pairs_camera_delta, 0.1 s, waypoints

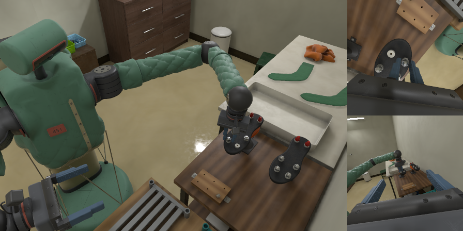R -196 167 574, 85 -31 43, 52 53 -67, 110. L 226 91 993, -1 72 70, -93 -27 26, 24. Camera 928, 1 -72 -70

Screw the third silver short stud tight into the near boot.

R: position x=+0 y=+0 z=+0 rotation rx=+0.0 ry=+0.1 rz=+0.0 | L: position x=+0 y=-1 z=+0 rotation rx=+0.4 ry=-28.4 rz=-27.8
